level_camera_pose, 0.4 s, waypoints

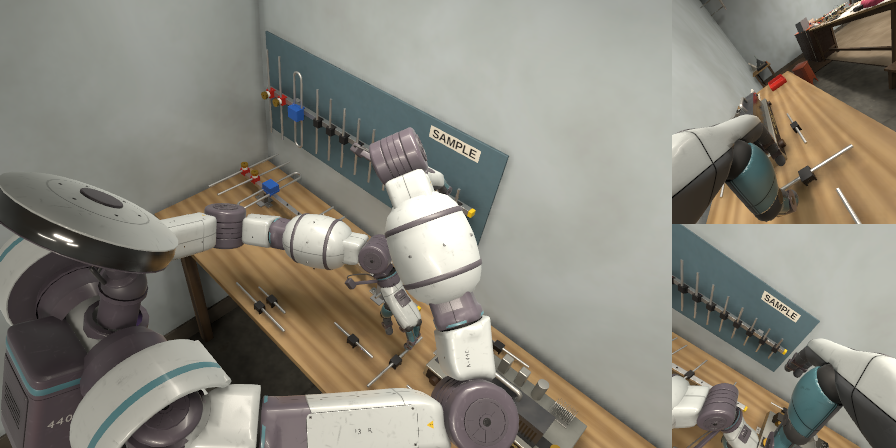R 199 707 784, 0 100 0, 73 0 68, 119, tips 21 -14 152, 30 130 154, 6 130 155. L 216 1119 751, 4 100 -2, -69 4 73, 26, tips 22 -25 153, 22 -90 154, 9 -54 93. Base. Camera 1211, 3 68 73, 100 -4 0
R550677446500600500573500568119t500500500i500500500m500500500 L554780438504600498431504573026t500500500i500500500m500500500 B500500500

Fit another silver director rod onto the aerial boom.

L554786430504600497431505573027t500500501
